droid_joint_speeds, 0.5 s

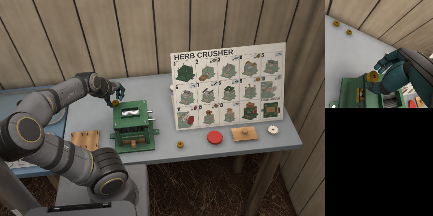R joints 66 -36 66 139 22 28 23, 399 0 148, 0 0 -100, 82 -57 0, 31, tips 12 17 104, 18 60 105, 4 60 105. Torso joints 531. Base. Camera -371 -164 956, 66 0 -75, -6 -100 -5

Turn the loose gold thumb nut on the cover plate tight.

[-1.22, 0.58, -1.64, -0.07, 1.00, 0.24, -2.87, 0.62, 0.002, 0.002, 0.000, 0.000, 0.000, 0.000, 0.000, 0.001, 0.002, 0.002, 0.000, 0.000, 0.000]
